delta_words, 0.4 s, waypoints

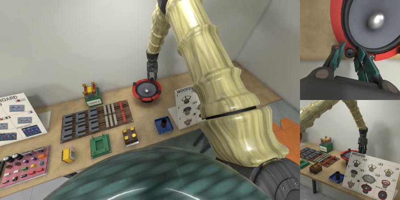R 17 717 787, 0 100 1, -100 0 -3, 37. Base. Head -19 52. Camera 847, 0 79 62, 100 0 0

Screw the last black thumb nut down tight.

R up 1 ccw 51 B500500500
